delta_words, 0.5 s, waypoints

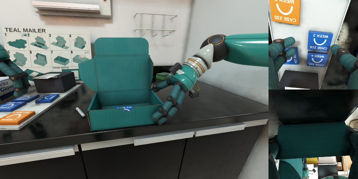R 54 155 289, -73 67 -13, 17 0 -98, 112, tips 0 -66 147, 12 61 148, -12 65 148. L -389 116 301, 0 100 5, -99 1 -10, 67, tips 0 42 146, 12 -41 147, -12 -42 146. Base. Head -3 20. Camera 183, 0 34 94, 100 0 0

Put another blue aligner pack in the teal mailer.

R right 0 tipaway 0 close 15t500521504i500475502m500483504 L left 18 down 9 away 7 cw 1 open 1t500500500i500500500m500500500 B500500500
